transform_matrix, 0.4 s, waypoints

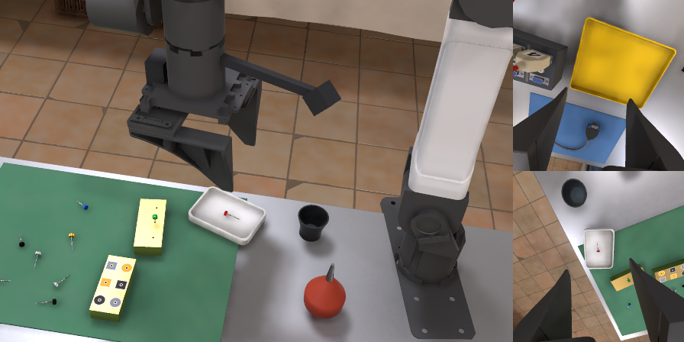R 279 -356 104, -5 5 -100, 34 94 3, 75. L 397 297 115, -5 -4 -100, 6 100 -4, 75. Camera 320 157 609, -8 -70 -71, -100 4 8
right matrix: -0.940 0.336 -0.053 0.279 0.333 0.942 0.047 -0.356 0.066 0.027 -0.997 0.104; gripper: 0.075
left matrix: -0.997 0.058 -0.049 0.397 0.060 0.997 -0.041 0.297 0.046 -0.044 -0.998 0.115; gripper: 0.075

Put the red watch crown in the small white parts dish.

right matrix: -0.940 0.336 -0.053 0.277 0.334 0.942 0.047 -0.356 0.066 0.027 -0.997 0.105
